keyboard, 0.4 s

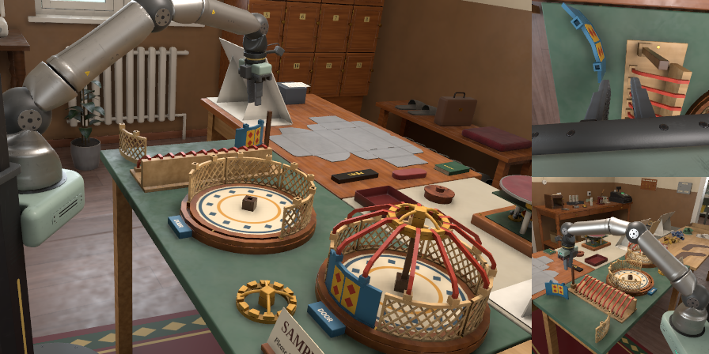R 6 421 1581, 8 100 5, 60 0 -80, 25. Base. Camera 596, 4 39 92, 100 -10 0

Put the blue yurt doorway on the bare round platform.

> d1 f62 w51 i1 q7 l1
